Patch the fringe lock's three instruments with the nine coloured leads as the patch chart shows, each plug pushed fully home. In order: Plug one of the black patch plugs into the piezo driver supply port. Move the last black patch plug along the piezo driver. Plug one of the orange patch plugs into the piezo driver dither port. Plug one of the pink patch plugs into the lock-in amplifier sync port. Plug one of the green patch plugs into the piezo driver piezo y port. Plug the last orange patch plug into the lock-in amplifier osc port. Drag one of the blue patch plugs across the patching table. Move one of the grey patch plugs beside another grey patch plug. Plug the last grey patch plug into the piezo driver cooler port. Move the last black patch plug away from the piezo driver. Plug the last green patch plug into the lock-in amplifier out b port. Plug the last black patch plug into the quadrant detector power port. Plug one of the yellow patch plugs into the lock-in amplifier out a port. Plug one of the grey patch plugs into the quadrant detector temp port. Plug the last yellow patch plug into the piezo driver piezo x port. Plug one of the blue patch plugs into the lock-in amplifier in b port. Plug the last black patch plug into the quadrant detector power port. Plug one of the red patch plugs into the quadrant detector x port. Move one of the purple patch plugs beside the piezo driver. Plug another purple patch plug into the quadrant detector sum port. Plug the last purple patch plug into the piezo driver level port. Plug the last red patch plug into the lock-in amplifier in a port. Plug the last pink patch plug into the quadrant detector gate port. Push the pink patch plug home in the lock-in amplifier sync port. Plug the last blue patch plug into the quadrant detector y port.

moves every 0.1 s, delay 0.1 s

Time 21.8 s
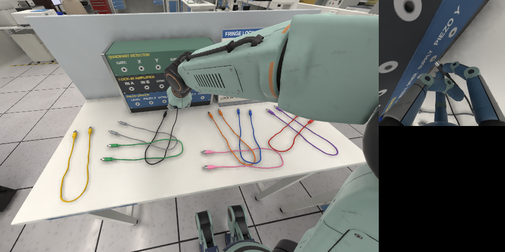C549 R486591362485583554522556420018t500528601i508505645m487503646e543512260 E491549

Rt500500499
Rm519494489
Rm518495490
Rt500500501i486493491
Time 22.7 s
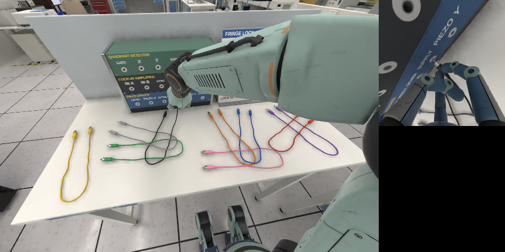C549 R486591362485583554522556420017t500528601i508504643m487502646e543512260 E491549

hold
R500499503
hold
R499499506
R499500508
R499500509
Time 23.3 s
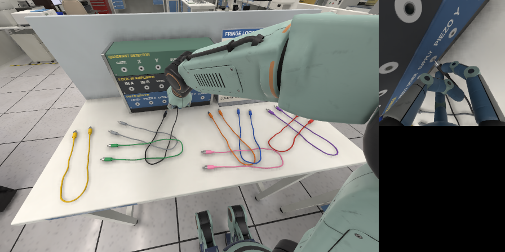C549 R486590362485583554522556420017t500528601i508503643m487502645e543512261 E491549

R498500508
R498501508
R498502507
hold
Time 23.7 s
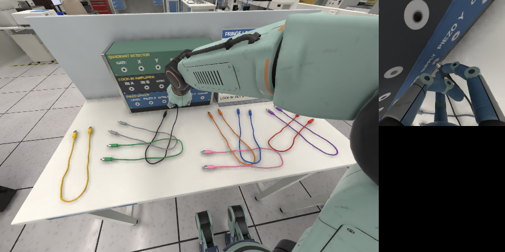C549 R486590364485583554522556420017t500528601i508506643m488502645e542513262 E491549

hold
R500501503
R501500501
R500500505
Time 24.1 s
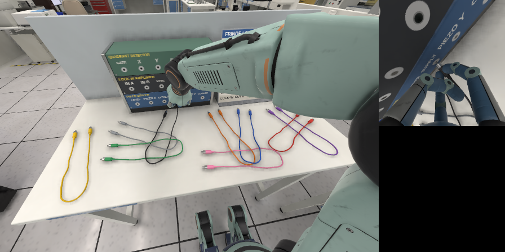C549 R486590363485583554522556420017t500528601i508505643m488502645e543512261 E491549

R499501510
R499501510
R499501508
R499501508
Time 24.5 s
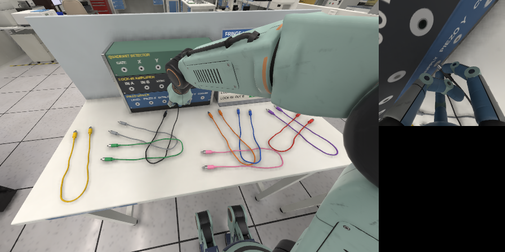C549 R486590365485583554522556420017t500528601i508505643m488502644e542513262 E491549

hold
hold
R499502506
hold
hold
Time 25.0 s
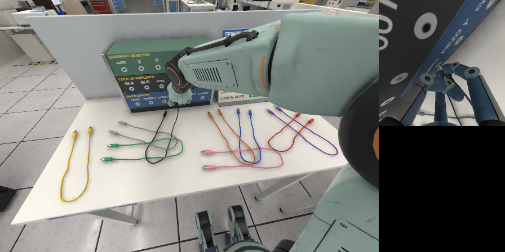C549 R486589366485583554522556420017t500528601i508506643m488502644e542513263 E491549

Ri502501498m499502498
Ri508504499m492504499
Rt500500501i508504499
Ri508505499m492504499
Ri506503501m495504501
